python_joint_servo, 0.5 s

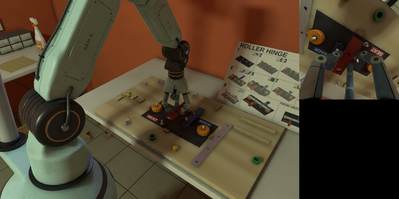R joints 7 25 115 -4 32 -91, 422 -65 100, 0 -5 -100, 4 100 -5, 34, tips 0 -26 148, 20 15 148, -20 14 147. Torso joints 279. Base. Camera -188 -453 650, 62 54 -57, 64 -77 -4
arm.servo_j([0.117, 0.428, 2.010, -0.072, 0.564, -1.586])
arm.gripper.move(0.034)
arm.move_thumb(0.000, -0.026, 0.148)
arm.move_index(0.020, 0.015, 0.148)
arm.move_middle(-0.020, 0.014, 0.147)
torso.move(0.279)
base.move(0.000, 0.000, 0.000)

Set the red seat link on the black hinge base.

arm.servo_j([0.010, 0.439, 2.134, -0.113, 0.440, -1.439])
arm.gripper.move(0.019)
arm.move_thumb(0.000, -0.010, 0.142)
arm.move_index(0.018, 0.005, 0.145)
arm.move_middle(-0.017, 0.004, 0.145)
